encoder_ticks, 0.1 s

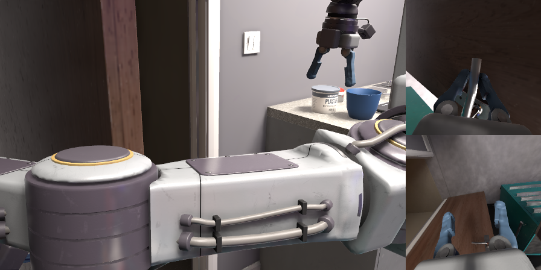R joints 162 28 53 109 70 -57 71, 324 -166 1190, 6 7 -100, -100 -4 -6, 72. L joints 106 73 67 58 67 -62 -84, 412 433 1018, 37 -74 -57, -1 -61 79, 14. Torso joints 746. Base. Camera -87 568 1332, 70 -64 -32, -67 -74 0
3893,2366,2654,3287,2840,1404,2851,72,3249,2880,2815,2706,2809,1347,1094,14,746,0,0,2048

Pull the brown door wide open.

3894,2364,2652,3284,2841,1403,2848,72,3249,2857,2792,2671,2804,1330,1082,0,746,0,0,2048
